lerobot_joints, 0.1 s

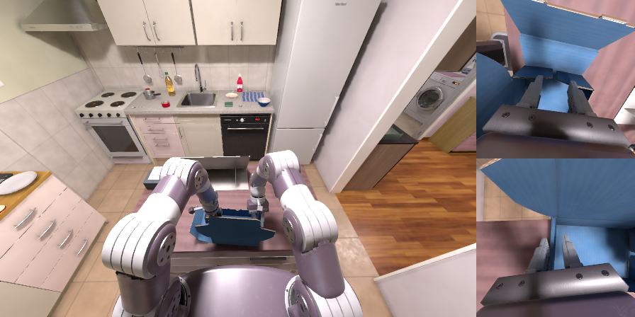R joints -13 51 18 87 6 54 -2, 363 -98 993, -50 -2 -86, -15 99 6, 27. L joints -12 27 51 88 -1 14 -81, 394 119 962, 1 0 -100, 100 -6 1, 50. Torso joints 872. Base. Camera 23 0 1753, 73 0 -69, -1 -100 0
{"right_j1.pos": -13.1, "right_j2.pos": 51.3, "right_j3.pos": 17.6, "right_j4.pos": 87.2, "right_j5.pos": 6.5, "right_j6.pos": 53.9, "right_j7.pos": -1.7, "right_grip.pos": 29, "left_j1.pos": -11.9, "left_j2.pos": 26.6, "left_j3.pos": 50.8, "left_j4.pos": 87.5, "left_j5.pos": -0.9, "left_j6.pos": 14.4, "left_j7.pos": -81.0, "left_grip.pos": 53, "t1.pos": 872.1, "forward.pos": 0.0, "left.pos": 0.0, "turn_left.pos": 0.0}

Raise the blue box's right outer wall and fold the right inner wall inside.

{"right_j1.pos": -14.8, "right_j2.pos": 51.4, "right_j3.pos": 17.2, "right_j4.pos": 85.9, "right_j5.pos": 4.5, "right_j6.pos": 52.8, "right_j7.pos": -7.5, "right_grip.pos": 29, "left_j1.pos": -11.8, "left_j2.pos": 27.4, "left_j3.pos": 50.6, "left_j4.pos": 86.9, "left_j5.pos": -0.5, "left_j6.pos": 14.5, "left_j7.pos": -81.4, "left_grip.pos": 53, "t1.pos": 871.9, "forward.pos": -0.1, "left.pos": 0.0, "turn_left.pos": 0.0}
